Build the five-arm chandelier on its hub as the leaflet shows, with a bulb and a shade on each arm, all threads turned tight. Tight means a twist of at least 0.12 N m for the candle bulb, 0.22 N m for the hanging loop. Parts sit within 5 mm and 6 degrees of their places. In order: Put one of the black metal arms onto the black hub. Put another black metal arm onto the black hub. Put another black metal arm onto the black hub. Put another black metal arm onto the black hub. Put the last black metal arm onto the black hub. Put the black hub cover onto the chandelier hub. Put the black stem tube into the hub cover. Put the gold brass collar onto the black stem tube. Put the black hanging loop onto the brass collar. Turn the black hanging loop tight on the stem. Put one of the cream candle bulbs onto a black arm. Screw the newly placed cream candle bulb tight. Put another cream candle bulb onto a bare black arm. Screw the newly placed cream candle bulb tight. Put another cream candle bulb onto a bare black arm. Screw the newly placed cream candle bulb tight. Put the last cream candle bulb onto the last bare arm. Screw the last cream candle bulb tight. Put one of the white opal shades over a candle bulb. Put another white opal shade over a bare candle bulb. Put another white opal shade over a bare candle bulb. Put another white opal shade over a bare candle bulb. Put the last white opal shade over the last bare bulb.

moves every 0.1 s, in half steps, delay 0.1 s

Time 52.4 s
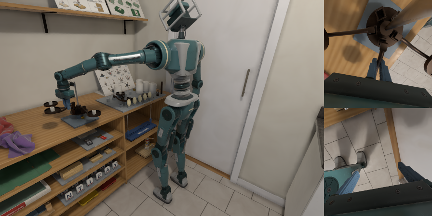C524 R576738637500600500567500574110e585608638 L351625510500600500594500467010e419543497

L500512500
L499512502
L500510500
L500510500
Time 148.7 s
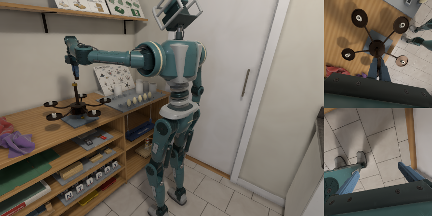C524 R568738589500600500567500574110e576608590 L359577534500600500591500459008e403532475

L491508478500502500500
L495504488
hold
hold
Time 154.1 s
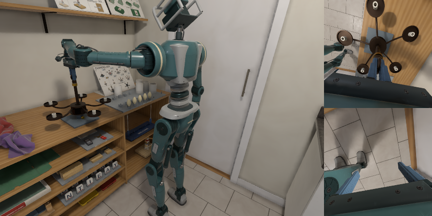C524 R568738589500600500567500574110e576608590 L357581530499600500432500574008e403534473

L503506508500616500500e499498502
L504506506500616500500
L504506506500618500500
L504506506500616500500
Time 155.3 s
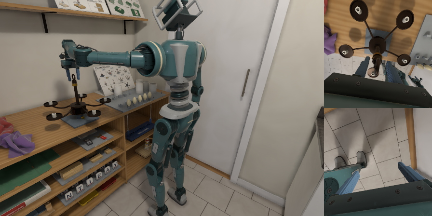C524 R568738589500600500567500574110e575608590 L357582531500600500565501576047e403534473

L500500500500492500500
L500500500500454500500
L500500500501414498500
L500500500501394498500e504494497
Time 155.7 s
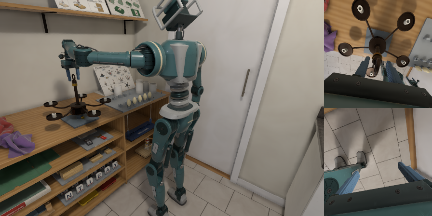C524 R568738589500600500567500574110e575608590 L357582531500600500547500588047e403534473

L500500500500388500500
L500498500500388500500
L500500500500390500500
L501502498500388500500
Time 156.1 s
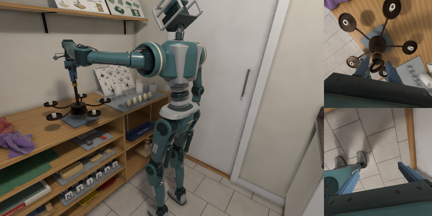C524 R568738589500600500567500574110e577608590 L357582531500600500469500595047e403534473

L500500500500388500500
L500500500501388498500
L500500500501388498500
L500500500498388499500
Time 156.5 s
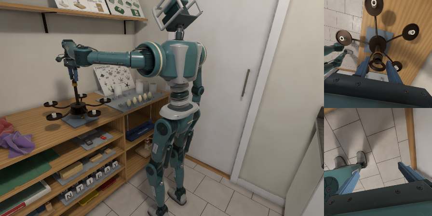C524 R568738589500600500567500574110e577608590 L357582531500600500410500543047e403534473

L500500500498388499500
L500500500500388500500
L500500500500388500500
L500500500500390500500e501494498
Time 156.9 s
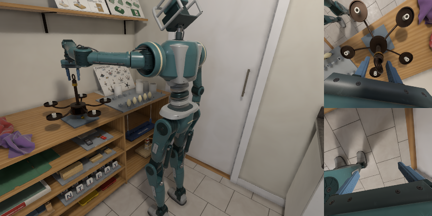C524 R568738589500600500567500574110e577608590 L357582531500600500407500463047e403535473

L500500500500388500500
L500500500500388500500
L500502500501390498500
L500500500501388498500
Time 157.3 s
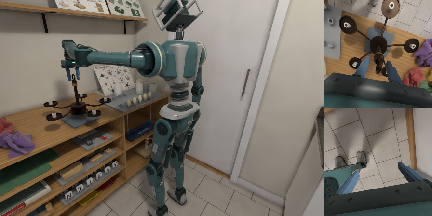C524 R568738589500600500567500574110e576608590 L357582531500600500463500407047e403534473

L500500500500388500500
L500500500498388499500
L500500500498390499500
L500500500500388500500
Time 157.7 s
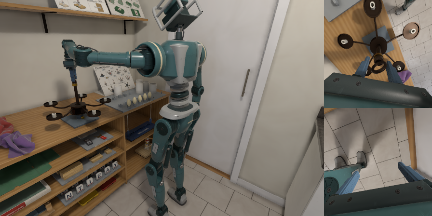C524 R568738589500600500567500574110e576608590 L357582531500600500542500409047e403535473

L500500500500388500500
L500500500501388498500e500494500
L500500500501390498500
L500500500500390500500
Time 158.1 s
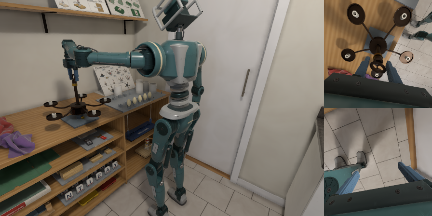C524 R568738589500600500567500574110e576608590 L357582531500600500595500469047e403534473

L500500500498396499500
L500500500498432499500
hold
hold
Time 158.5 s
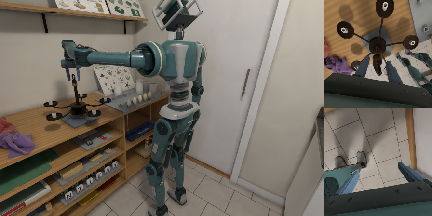C524 R568738589500600500567500574110e576608590 L357582531500600500596500528047e403534473

L500500500502500501464
hold
L500500500
hold
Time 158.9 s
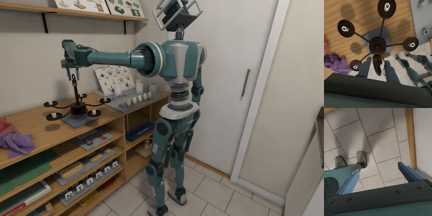C524 R568738589500600500567500574110e576608590 L357582531499600500596501529029e403534473

hold
hold
L502506501499502497500
hold
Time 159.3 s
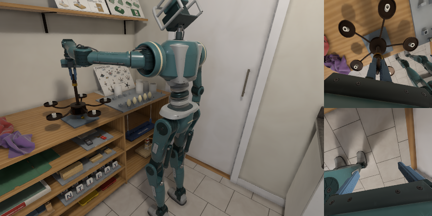C524 R568738589500600500567500574110e576608590 L357581531499600500596501529011e403534473

hold
L502506501500546500500
L502506501500590500500
L502506501500610500500
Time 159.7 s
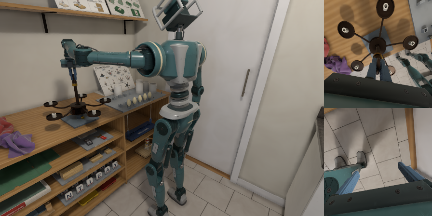C524 R568738589500600500567500574110e576608590 L357581531499600500600501507011e403534473

L500506500500612500500
L500506500500614500500
L499506502500614500500
L499506502500614500500
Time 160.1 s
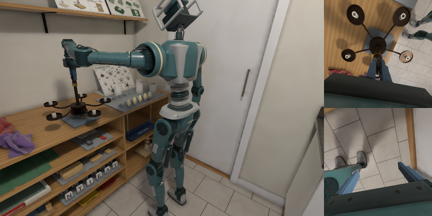C524 R568738589500600500567500574110e576608590 L358581531500600500574500433011e403534473

L497506501502614501500e501496498
L496506503502614501500
L496506503501614503500
L496506503501612503500
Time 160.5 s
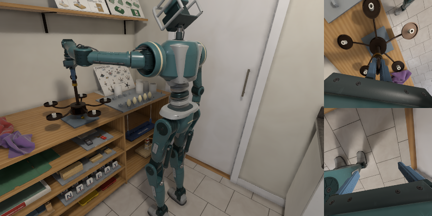C524 R568738589500600500567500574110e576608590 L358581531500600500502500400011e403534473

L498506504502612501500
L497506505500612500500
L497506505502614501500
L497506505502614501500
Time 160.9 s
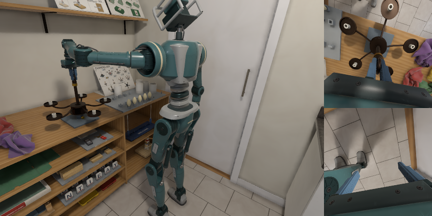C524 R568738589500600500567500574110e576608590 L357581531500600499429499430011e403534473

L498506504502614501500
L498506504500614500500
L500506504500614500500e500496500
L501506503502612501500
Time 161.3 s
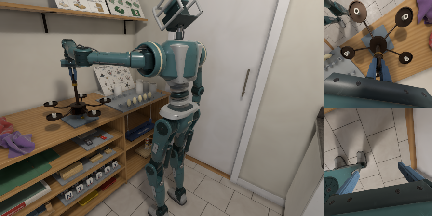C524 R568738589500600500567500574110e576608590 L357581531500600499400500504011e403534473

L501506503503612499500
L499506502500614500500
L499506502500614500500
L499506502500612500500
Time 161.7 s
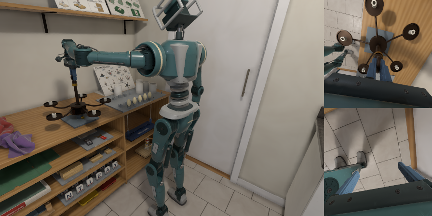C524 R568738589500600500567500574110e576608590 L358581531500600500434500576011e403534473

L496506503502614501500
L496506503502614501500
L496506503502614501500
L498506504500614500500
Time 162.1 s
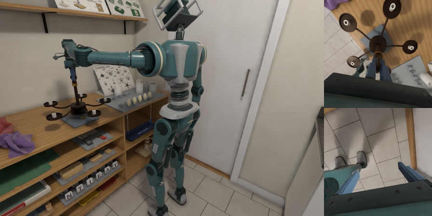C524 R568738589500600500567500574110e576608590 L358582531500600500510500599011e403534473

L497506505502604501535e502494501
L497506505502566501500
L497506501499526502500
L496506498500506500500
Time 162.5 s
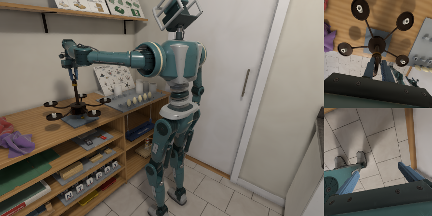C524 R568738589500600500567500574110e577608590 L358582532500600500565500576029e403533473

hold
hold
L502498501500492500500
L500500500500454500500
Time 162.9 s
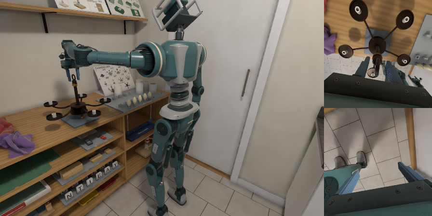C524 R568738589500600500567500574110e577608590 L357582531500600500565500576046e403534473

L498500499500414500500
L500500500500394500500
L502500501500388500500
L500500500498388499500
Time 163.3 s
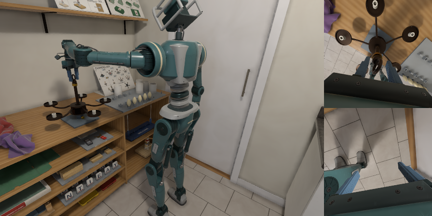C524 R568738589500600500567500574110e577608590 L357582531500600500509500600046e403534473

L498502499499390497500
L500502500501388498500
L500500500500388500500
L500498500500390500500
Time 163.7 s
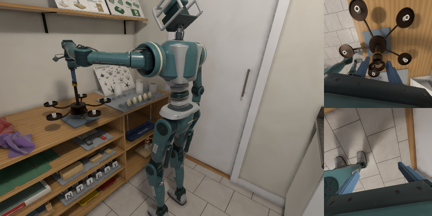C524 R568738589500600500567500574110e577608590 L357583531500600500433500574046e403534473

L500500500500388500500
L500502500500390500500
L500500500500390500500e501494498
L500500500500390500500
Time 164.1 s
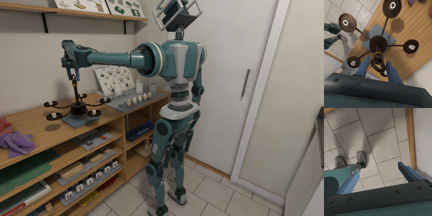C524 R568738589500600500567500574110e577608590 L357583531499600500400499503046e403534473

L500498500501388498500
L500500500501388498500
L500500500498388499500
L500502500498388499500
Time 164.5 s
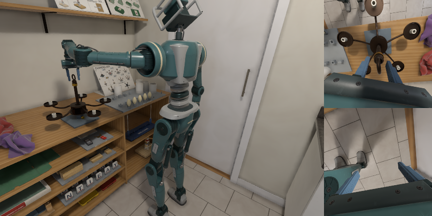C524 R568738589500600500567500574110e577608590 L357582531500600500429500429046e403534473

L500500500500388500500
L500500500500390500500
L500500500500390500500
L500500500501388498500
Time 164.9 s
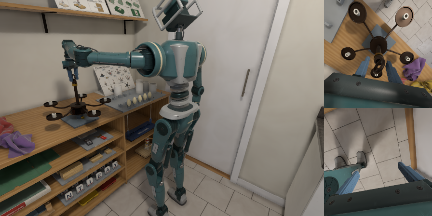C524 R568738589500600500567500574110e577608590 L357582531499600500503500400046e403535473

L500500500501388498500e501494498
L500500500498388499500
L500500500498388499500
L502500501500388500500
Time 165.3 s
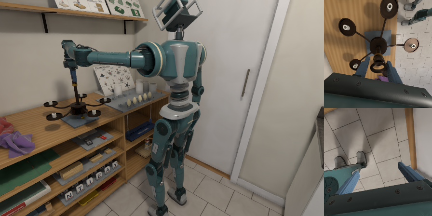C524 R568738589500600500567500574110e576608590 L357582531500600500575500434046e403534473

L500500500500390500500
L500500500500388500500
L500500500501396498500
L500500500501434498500
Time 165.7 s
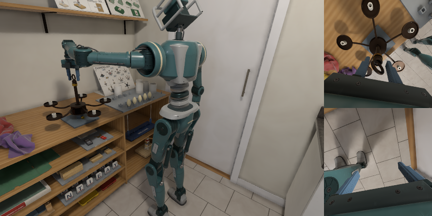C524 R568738589500600500567500574110e576608590 L357582531499600500600501509046e403535473

hold
hold
L500500500500500500465
hold
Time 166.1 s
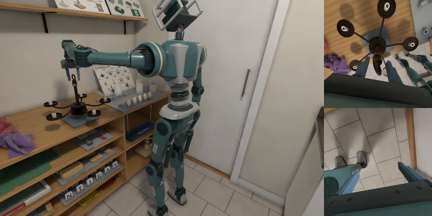C524 R568738589500600500567500574110e576608590 L357582531500600500596500528046e403535473

hold
hold
hold
hold
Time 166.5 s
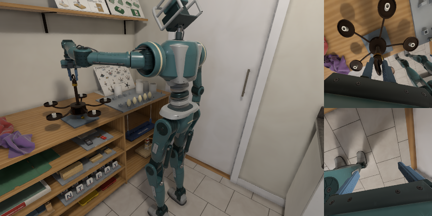C524 R568738589500600500567500574110e576608590 L357582531499600501596501529015e403534473

hold
L504506502498500499497
hold
hold
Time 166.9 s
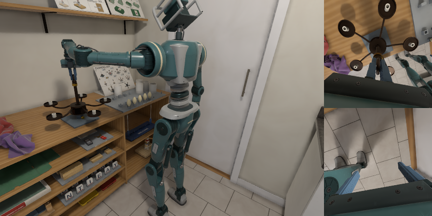C524 R568738589500600500567500574110e576608590 L357582531499600500596501529008e403534473

L502506501501502498500
hold
hold
L500500500500500500505
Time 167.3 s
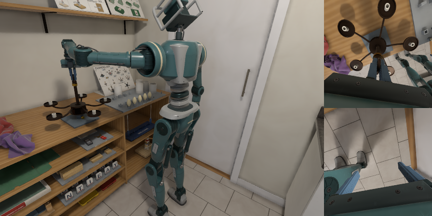C524 R568738589500600500567500574110e576608590 L357582531500600500596500528008e403534473

hold
hold
hold
hold
L500500500500546500500
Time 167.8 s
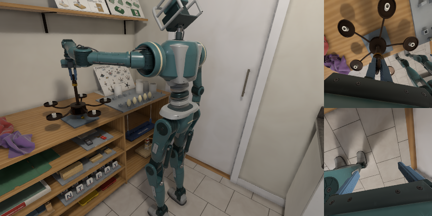C524 R568738589500600500567500574110e577608590 L357582531500600500596500528013e403534473

L500500500500590500500
L500500500500608500503
L499500502500612500497
L499502502500612500500
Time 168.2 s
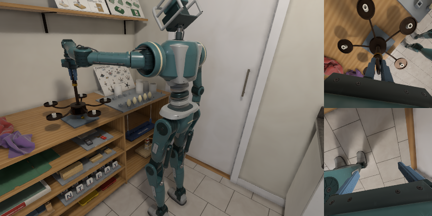C524 R568738589500600500567500574110e576608590 L357582531500600500591500458016e403535473

L497502501501612503500
L497500501501612503500
L497500501502612501500
L497500501500612500500
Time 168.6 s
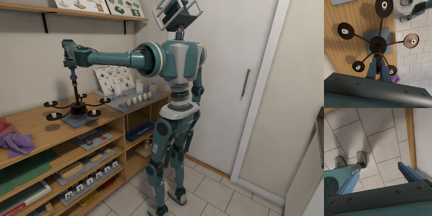C524 R568738589500600500567500574110e576608590 L357582531500600500531500405011e403535473

L496500503500612500500
L498500504502610501500
L498500504502610501500e501494498
L499500502501612503500
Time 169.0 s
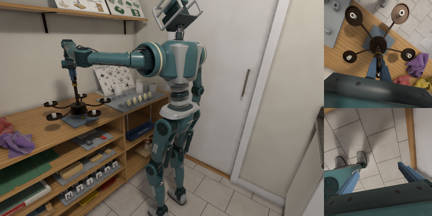C524 R568738589500600500567500574110e576608590 L357582531500600500453500412011e403535473

L501500503501612503500
L501500503500614500500
L501500503500612500500
L501500503500610500500
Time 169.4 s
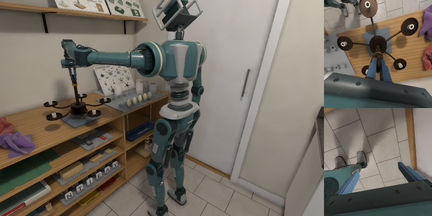C524 R568738589500600500567500574110e576608590 L357582531500600500403499474011e403534473

L500502500500612500500
L500502500500612500500
L498502499502612501500
L498502499502612501500
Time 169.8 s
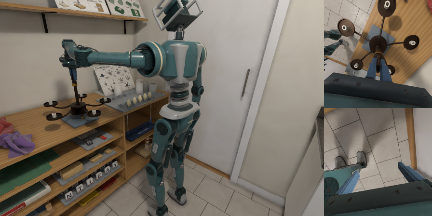C524 R568738589500600500567500574110e576608590 L357582531500600500415500553011e403535473

L496502500500610500500
L496502500499612502500e502492501
L497500501499612502500
L497500501500612500500
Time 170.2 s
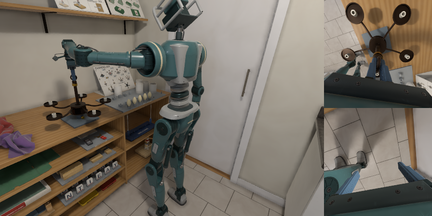C524 R568738589500600500567500574110e577608590 L357582531499600500480500598011e403534473

L496500503500612500500
L498502504502612501500
L499502502502604501535
L500500500500568500500
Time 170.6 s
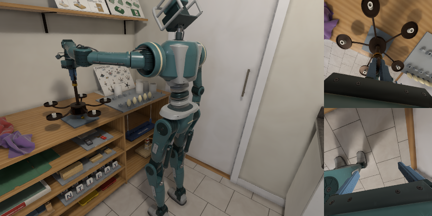C524 R568738589500600500567500574110e577608590 L357582531500600501556500583016e403534473

L500500500
hold
hold
hold
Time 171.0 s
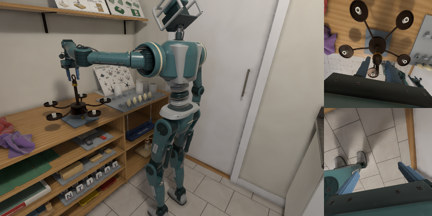C524 R568738589500600500567500574110e577608590 L357582531500600500565500576046e403534473

L500500500500492500500
L500500500500456500500
L500500500500414500500
L500502500500394500500
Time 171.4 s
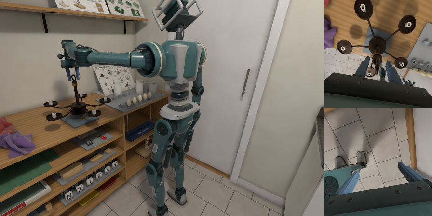C524 R568738589500600500567500574110e577608590 L357582531500600500539500592046e403534473

L500502500500388500500
L500500500500388500500
L500498500501388498500e500494500
L500500500501390498500
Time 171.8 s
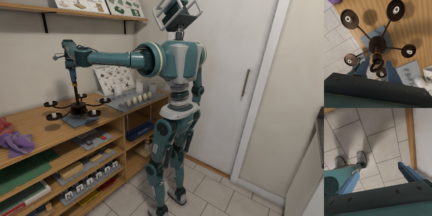C524 R568738589500600500567500574110e577608590 L357582531500600500460500592046e403534473

L500500500500388500500
L500502500500388500500
L500500500500388500500
L500500500501390498500
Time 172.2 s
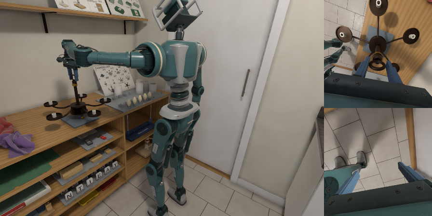C524 R568738589500600500567500574110e577608590 L357582531499600500406499533046e403534473

L500500500501388498500
L500500500500388500500
L500500500500390500500
L500500500500388500500
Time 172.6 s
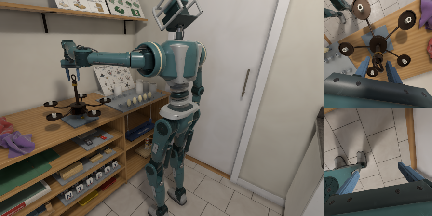C524 R568738589500600500567500574110e577608590 L357582531499600500411500454046e403535473

L500500500500388500500e500494500
L500500500500388500500
L500498500501390498500
L500500500501390498500
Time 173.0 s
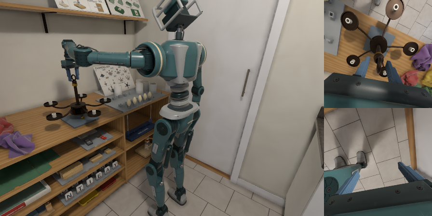C524 R568738589500600500567500574110e577608590 L357582531499600500473500404046e403534473

L500500500498388499500
L500500500498390499500
L500500500500390500500
L500500500500388500500
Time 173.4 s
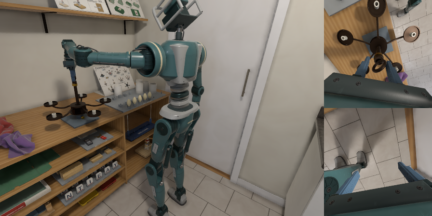C524 R568738589500600500567500574110e577608590 L357582531499600500551500414046e403535473

L500500500500388500500
L500500500501388498500
L500500500501388498500
L500500500500388500500e500494500
